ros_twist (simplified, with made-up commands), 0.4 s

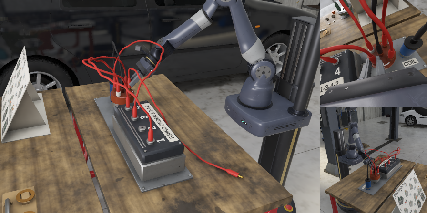R 592 -227 170, 71 -5 -71, -8 -100 -2, 15. Base. Camera 1002 1025 779, -36 -80 -49, -92 39 3

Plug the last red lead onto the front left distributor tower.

twist: {linear: {x: 0.000, y: 0.003, z: -0.068}, angular: {x: 0.01, y: 0.10, z: 0.00}}
gripper: {position: 0.000}
cmd_vel: {linear: {x: 0.000, y: 0.000}, angular: {z: 0.000}}
